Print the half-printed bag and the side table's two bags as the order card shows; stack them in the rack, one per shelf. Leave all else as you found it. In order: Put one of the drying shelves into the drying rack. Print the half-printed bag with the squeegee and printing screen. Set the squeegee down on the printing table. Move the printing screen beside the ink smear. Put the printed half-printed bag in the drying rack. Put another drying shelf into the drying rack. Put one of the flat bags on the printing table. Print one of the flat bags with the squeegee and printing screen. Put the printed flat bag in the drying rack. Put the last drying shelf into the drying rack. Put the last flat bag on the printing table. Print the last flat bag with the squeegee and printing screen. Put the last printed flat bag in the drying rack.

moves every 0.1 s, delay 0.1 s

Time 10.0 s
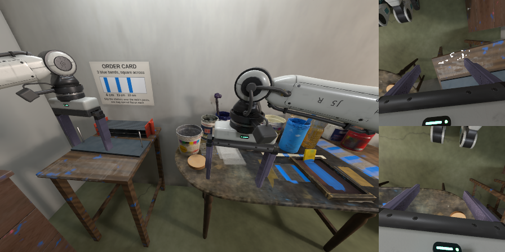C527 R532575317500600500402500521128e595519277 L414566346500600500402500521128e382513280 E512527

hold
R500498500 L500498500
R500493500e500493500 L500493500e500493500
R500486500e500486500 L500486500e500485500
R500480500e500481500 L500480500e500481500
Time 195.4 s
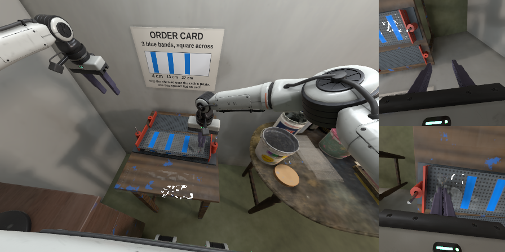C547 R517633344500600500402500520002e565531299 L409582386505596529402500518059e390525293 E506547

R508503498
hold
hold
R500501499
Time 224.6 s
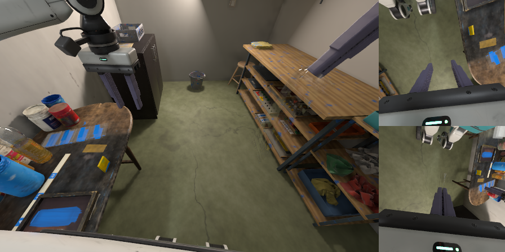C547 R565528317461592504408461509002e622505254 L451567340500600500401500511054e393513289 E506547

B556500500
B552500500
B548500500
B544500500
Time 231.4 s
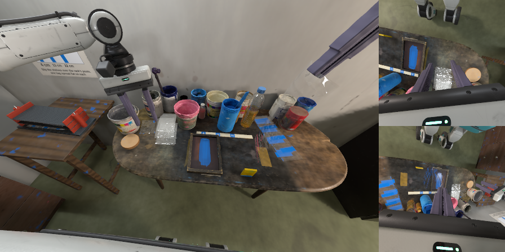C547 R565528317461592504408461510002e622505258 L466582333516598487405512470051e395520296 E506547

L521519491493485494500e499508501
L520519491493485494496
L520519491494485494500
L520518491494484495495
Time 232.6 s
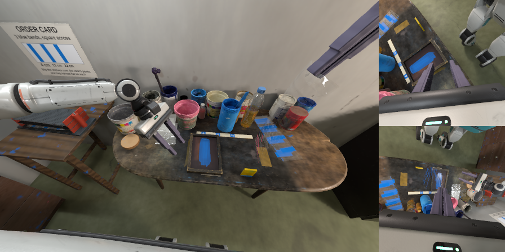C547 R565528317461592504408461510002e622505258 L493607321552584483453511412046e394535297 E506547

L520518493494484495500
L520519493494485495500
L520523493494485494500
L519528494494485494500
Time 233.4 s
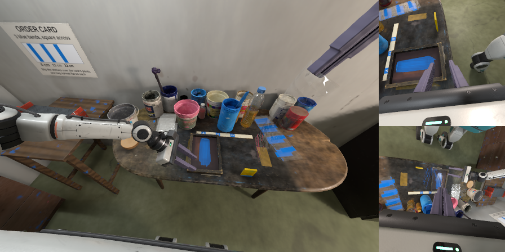C547 R565528317461592504408461510002e622505258 L507630316567574493490500400042e397548298 E506547

L499512500e503503501
hold
L500500501
hold
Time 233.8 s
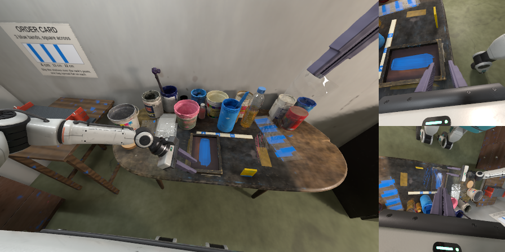C547 R565528317461592504408461510002e622505258 L507634316567574494491500400039e398551298 E506547

hold
hold
L500507500
L500515500500500500496
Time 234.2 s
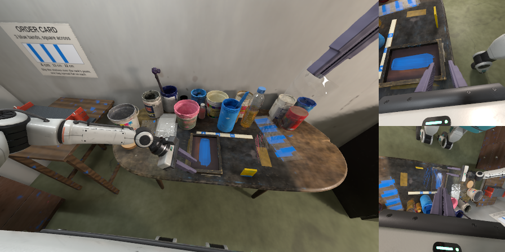C547 R565528317461592504408461510002e622505258 L507635317567574494491500400039e399551298 E506547

L500517499
L500514500500500500491
L500512500
L500511500
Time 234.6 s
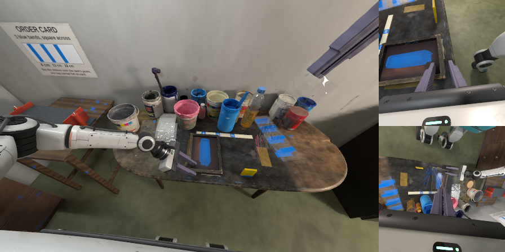C547 R565528317461592504408461510002e622505258 L507641316567574494491500400030e400555298 E506547

L500507500
L500502500
hold
L500500500500500500470
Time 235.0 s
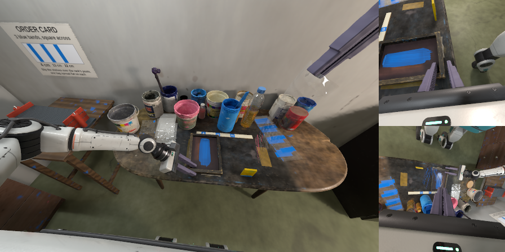C547 R565528317461592504408461510002e622505258 L507644316567574494491500400030e401557298 E506547

hold
hold
hold
hold
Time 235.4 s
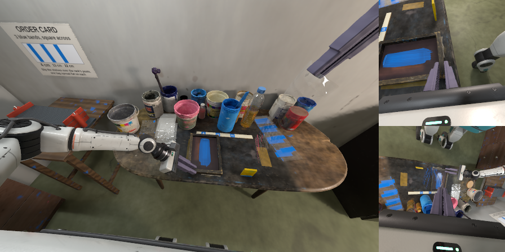C547 R565528317461592504408461510002e622505258 L507644316567574494491500400014e401557298 E506547

hold
L500486500
R500501501 L500470500
R496508508500499502500 L500456501501500500500e491471502
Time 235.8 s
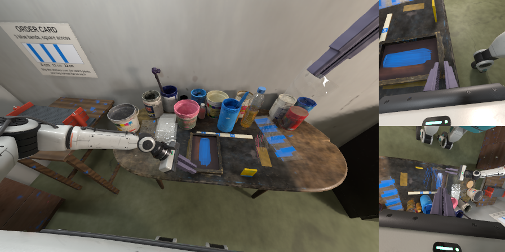C547 R565528317461592504408461510002e622505258 L507638316567574493491499400014e399553298 E506547

R492517517500499503500 L500449500
R490525526501499504500 L500446500
R487529531501499506500 L497446501
R484531532501498506500 L484453501
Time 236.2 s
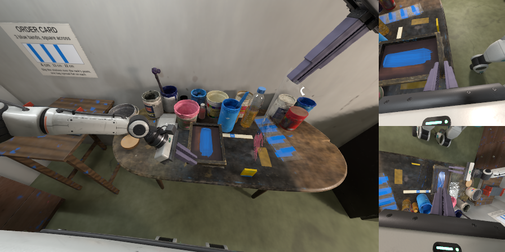C547 R562537325456590503410456508002e621508262 L507618316567574494491500400014e396543298 E506547

R481531531501498506500 L470463502
R474529527501498507500 L457478503e468493470
R468526522501499507500 L449491504e467496465
R461521516501499506500 L446497503
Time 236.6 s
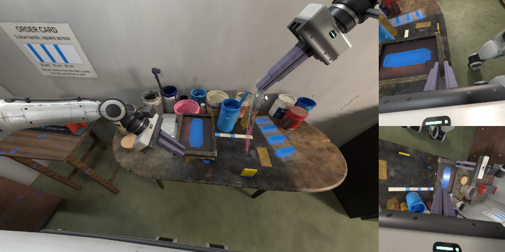C547 R552550338447585502415447505002e617515271 L492604318567574494491500400014e384537289 E506547

R456517511501499506500e488508514 L446498504
R454515507501499507500e489507512 L449499504
R453513504501499507500 L453499503
R451512504501499505500 L464499503
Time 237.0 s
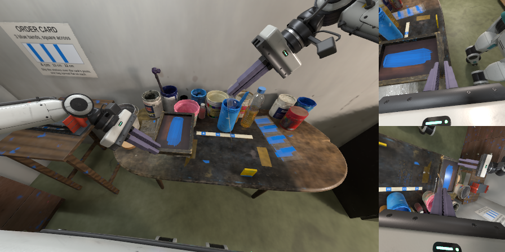C547 R532558343439580502420439503002e611519278 L469603319567574494491500400014e373537273 E506547

R451512505500500504500 L476499502
R453513505 L488500501
R459513504
R473514503e486503509
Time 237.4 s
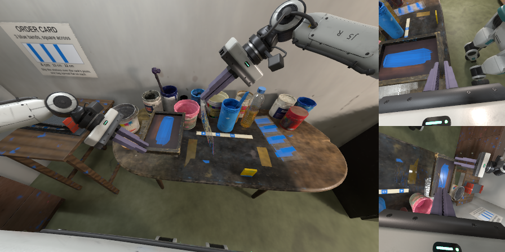C547 R511563345436577501423436502002e602523286 L460602320567574494491500400014e369537266 E506547

R489515501e496504503
R511516499e510508495
R529518497e521510488
R541519496e527511483 L500499500
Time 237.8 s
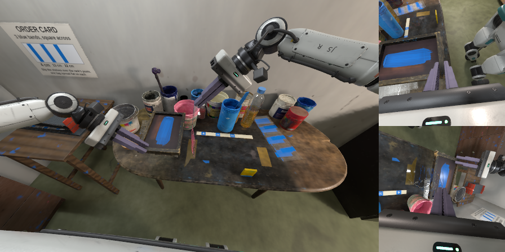C547 R512571345436577502423436502002e603526286 L460603320567574494491500400014e369537266 E506547

R545522495e527512482
R537529496500499498500
R527536497500499496500
R522541498500500494500
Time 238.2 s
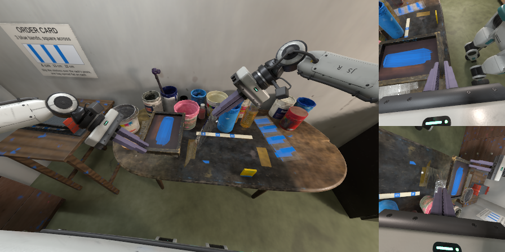C547 R527583344437578502422437502002e611531281 L459603320567574494491500400014e369537266 E506547

R522541499500500492500
R525540498500500491500
R528539498500500491500
R532536497500500491500e506504494
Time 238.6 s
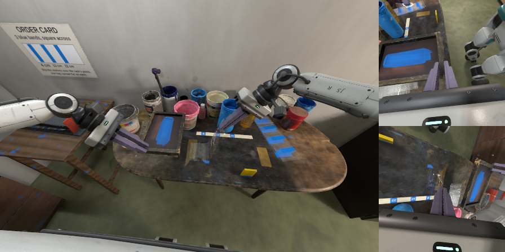C547 R537601343446584501416446502002e613536279 L460603320567574494491500400014e369537266 E506547

R536533497500500491500e507501493
R539530497500501490500
R540529497499501489500
R539529497499500489500
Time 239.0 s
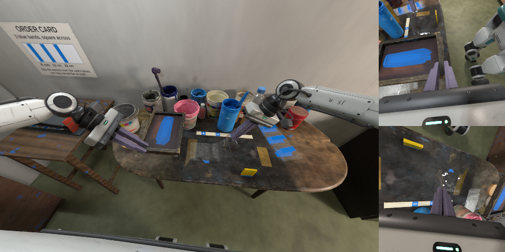C547 R554615341459591501409459503002e616537276 L460602320567574494491500400014e369537266 E506547

R538530497500500489500
R537531497500500488500
R536533497500500488500
R534535497500500487500
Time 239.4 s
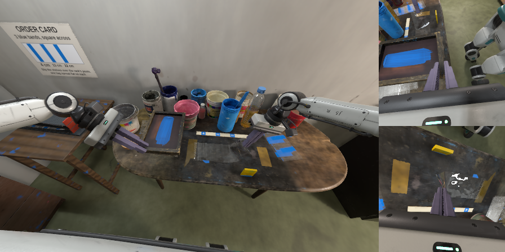C547 R571628340475597500403475503002e617539274 L460602320567574494491500400014e369537266 E506547

R533535497500500486500
R526532498500500486500e490504510
R517527499500500487500
R509518500500499492500
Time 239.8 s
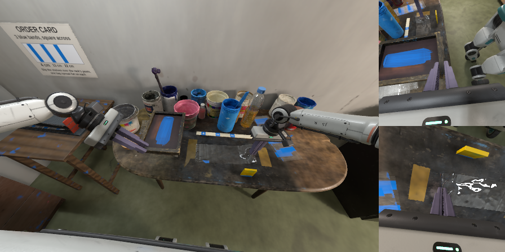C547 R583644338495600500400495503002e615543276 L460603320567574494491500400014e369537266 E506547

R505512500500500497500
R502507500
R500504499
R500502500
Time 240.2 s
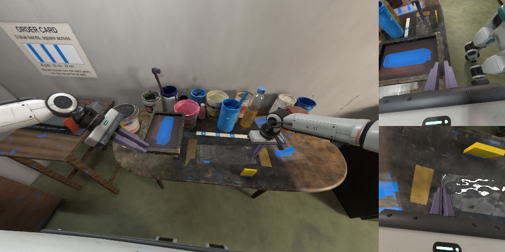C547 R585648338500600500400500503002e612545279 L460603320567574494491500400014e369537266 E506547

R500501500
hold
hold
hold
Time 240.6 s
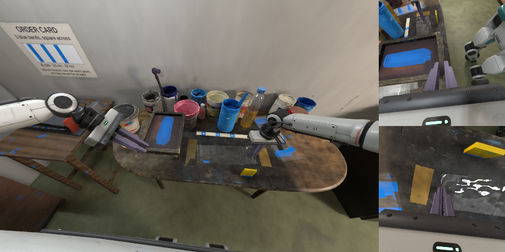C547 R585648338500600500400500503002e612545279 L460603320567574494491500400014e369537266 E506547

R505501499500500500524
R510501499
R508501500
R503501500
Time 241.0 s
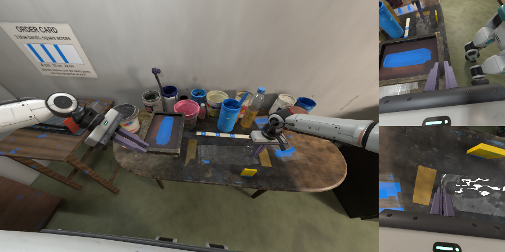C547 R588648338500600500400500503002e613545278 L460603320567574494491500400014e369537266 E506547

hold
R500499499
R501489499
R501477500
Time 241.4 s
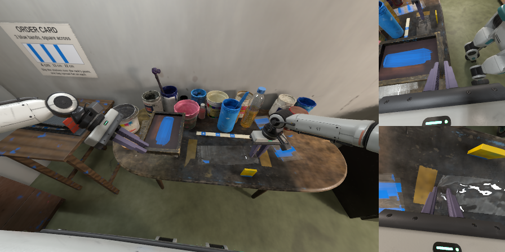C547 R588648338500600499400500503026e613545277 L460603320567574494491500400014e369537266 E506547

R499465501
R498457499501500500509
R494458491502500500500
R488464482504501500525
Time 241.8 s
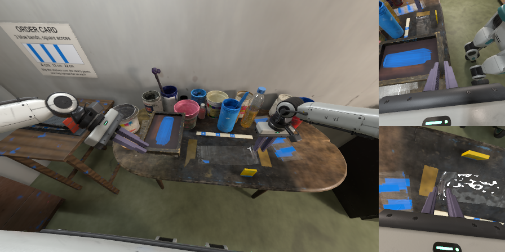C547 R587632337500600501400500503026e617538274 L460603320567574494491500400014e369537266 E506547

R482476473507502500500
R477488466508503500516
R475494462509503500500e514494478
R475496463509502499513
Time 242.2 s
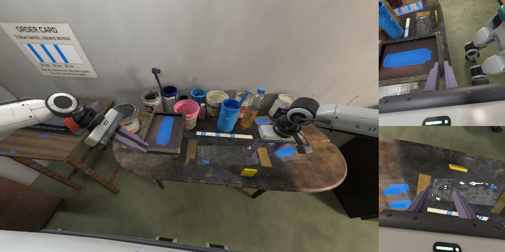C547 R577622323501599515400500507066e626530262 L460602320567574494491500400014e369537266 E506547

R476502467508502499500
R479508474507502500500
R487514487504501501500
R495516498
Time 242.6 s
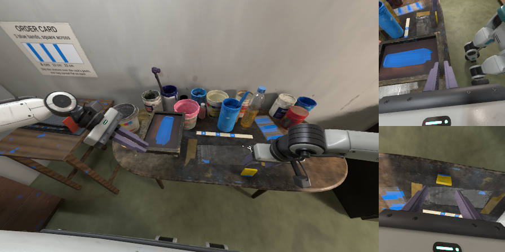C547 R569623312503597525400501509079e628531259 L460602320567574494491500400014e369537266 E506547

R499511502
R500503501500500500500
R500500500
R500500500
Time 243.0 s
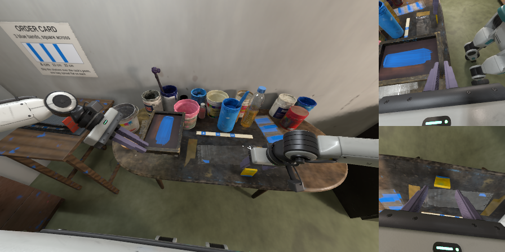C547 R569627313503597526400500510079e627534261 L460602320567574494491500400014e369537266 E506547

R500502500 L502500500
R500512500 L513500497501499499500
R500522500500500500497 L527501494
R500526500 L540501492501498500500e509496519
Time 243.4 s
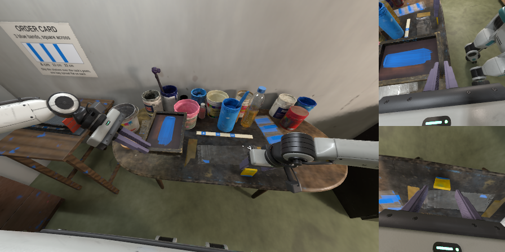C547 R569632313503597525400500510079e627536262 L466602319567574495492500400014e370537268 E506547

R500525500 L548501491500497500500
R500521500500500500495 L550501490
R501517500500500500460 L551502489500498499500
R500510500500500501460 L551501489501497499500
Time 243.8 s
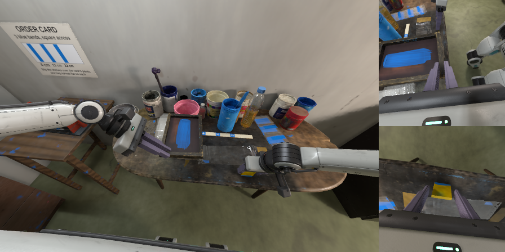C547 R569641313503597525400501510062e625540264 L484604315567574497495500400014e375536278 E506547

R500503500500500500460 L551502489501497499500
R500503499500500500490 L547512491500498499500
R500503499500500500490 L540524492500498499500e532506529
R500503499500500500490 L525537495e526514520
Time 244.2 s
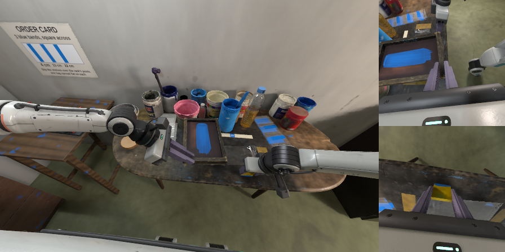C547 R569642313503597526400500510051e625541264 L508610310567574500500500400014e392537296 E506547

L510546499e516522510
L501549501e510529503
L499545502e505534497
L498535501e503529495
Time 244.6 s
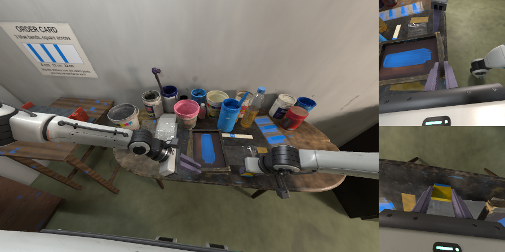C547 R569642313503596526400500510051e625541264 L511628309568574500500500400014e397545299 E506547

L498523501e501520495
L499512501e499512496
hold
hold
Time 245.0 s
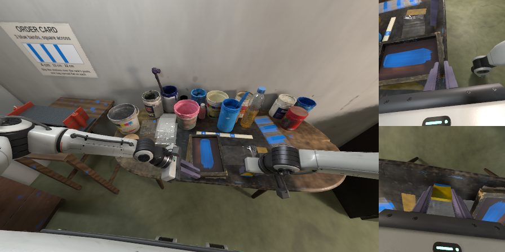C547 R569642313503596526400500510051e625541264 L511636309568574500500500400014e398555297 E506547

hold
R500488500 L500510500
R500473500 L500519500
R499461502 L500518500
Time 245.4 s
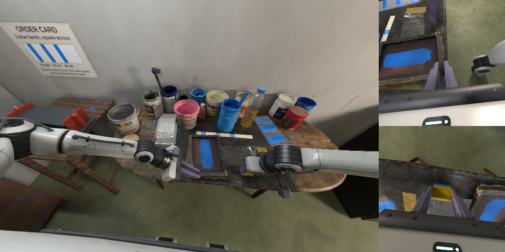C547 R569639313503596526400500510051e625540263 L511640309567574500500500400014e398556297 E506547

R497458503499500500500e502478497 L500512500e501505499
R488462513 L499506501e500507497
R478471523499499500500 L499503501
R470484531498498500500
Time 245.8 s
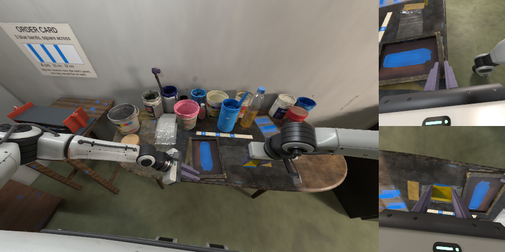C547 R565622317502597525400500509051e626532263 L511644309568573500500501400014e399560296 E506547

R466495537498498500500
R463500539
R463500539499499500500
R464500538499498500500
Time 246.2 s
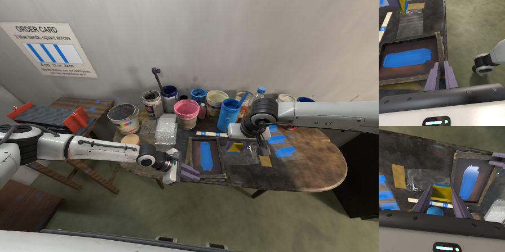C547 R550619333502598522400501507051e612530280 L511644309568573500500501400014e399560296 E506547

R464501539499498501500
R464500539499499501500
R465501538499499500500
R467505536500498500500
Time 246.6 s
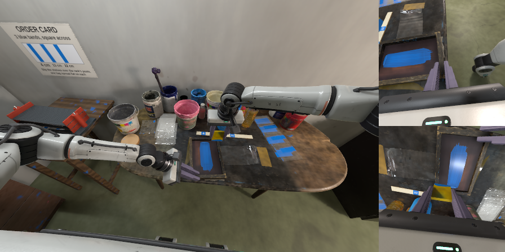C547 R534619350501598519400500505051e593533292 L511644309568574500500501400014e399560296 E506547

R472511531500498500500
R484516520
R495521508
R501527502
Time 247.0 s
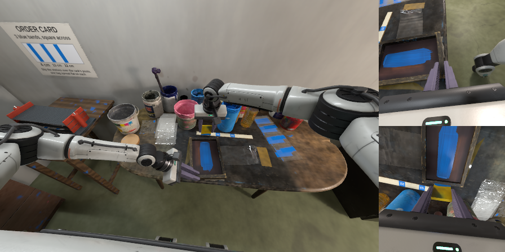C547 R523625361501598517400501503051e575539298 L511644309568574500500501400014e400560296 E506547

R502529501
R501529500
R500526500
R500519500500500500500
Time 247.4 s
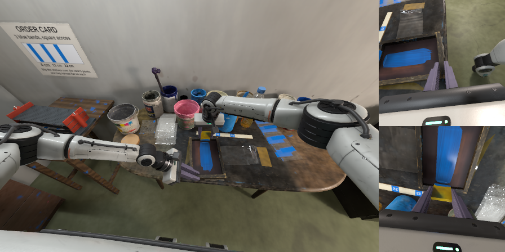C547 R524637361501598518400500503051e572546298 L511644309568574500500501400014e399560296 E506547

R501512500
R500506500
hold
hold
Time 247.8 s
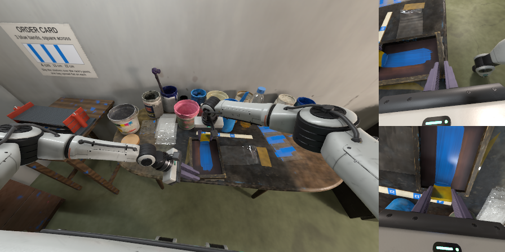C547 R524641362501598518400500503051e571549298 L511644309568574500500501400014e400560296 E506547

hold
R500505498
R500505489
R500505477
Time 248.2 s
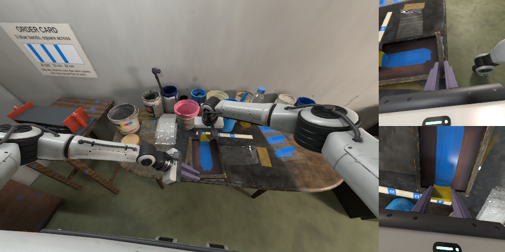C547 R524640361501598519400500503051e571548298 L511644309568574500500501400014e400560296 E506547

R500505470e516493498
R501505469
R501504468
R500504468
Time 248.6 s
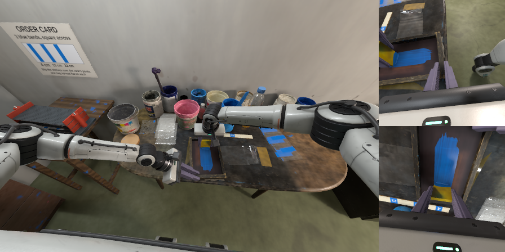C547 R523641347501598519400500503051e580544296 L511644309568573500500501400014e399560296 E506547

R500504469
R500504469 L500501500
R501504469
R501504470
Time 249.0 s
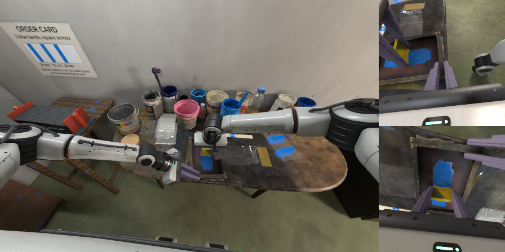C547 R522641336501598519400500503051e584543295 L511644309568573500500501400014e399560296 E506547

R501504473
R501504478
R501504486
hold
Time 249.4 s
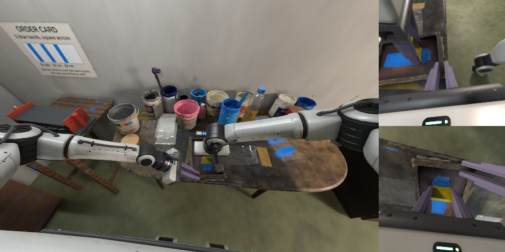C547 R522641326501598519400500503051e587543294 L511644309568573500500501400014e399560296 E506547

hold
R501493497
R502481497 L500499500
R506471499501500500500 L500491500
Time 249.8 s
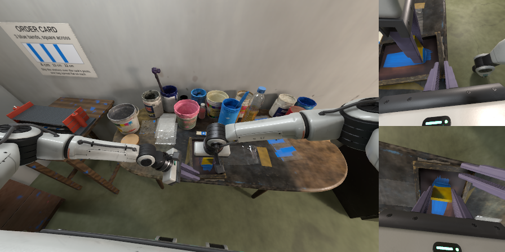C547 R523637325501598518400500503051e588540294 L511644309568574500500501400014e399560296 E506547

R514471497502500500500 L504482500
R527481494504500500500 L519483501e509504504
R537494492506500500500 L533491500e520520504
R539500492507500500500 L541496499e527532501
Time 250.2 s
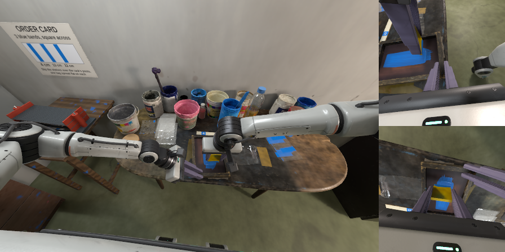C547 R531629323501597523400500503051e596535291 L516638309567574500500500400014e401559297 E506547

R535502492506500499500 L541499500e529535497
R522507495 L530506500e524531494
R510512498501500500500 L518512500e516525491
R504518499 L508514500e508522489
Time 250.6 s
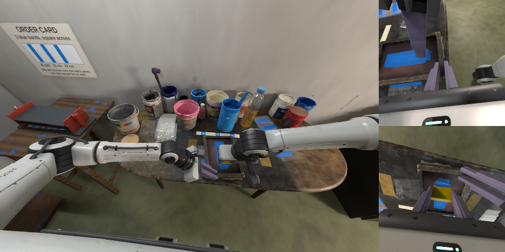C547 R543631321501595530400500503051e608534283 L531640308567574500500500400014e412573296 E506547

R501519500 L502512500e503518489
R499518500 L500507500e501511492
R499515500
R500512500 L499501500
